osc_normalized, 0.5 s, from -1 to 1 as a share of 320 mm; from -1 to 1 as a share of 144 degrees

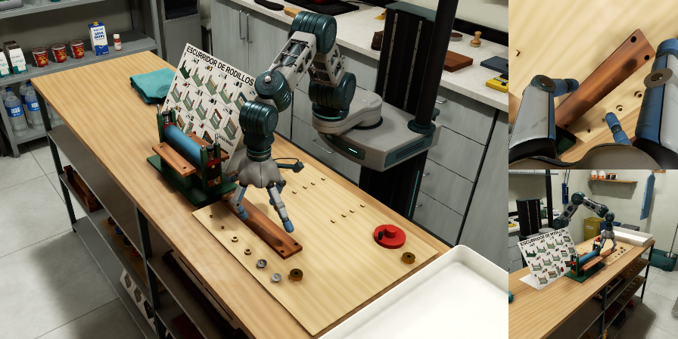R 610 179 71, -1 -1 -100, 100 0 -1, 74, tips 0 -47 157, 124 0 138, 0 47 157, -124 0 138. Base. Camera 1209 986 875, -48 -67 -56, -81 59 0

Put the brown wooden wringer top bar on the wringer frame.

[-0.001, 0.003, -0.048, 0.000, 0.000, -0.003, 0.07, 0.000, 0.000, 0.000, 0.000, 0.000, 0.000, 0.000, 0.000, 0.000, 0.000, 0.000, 0.000, 0.000, 0.000, 0.000]
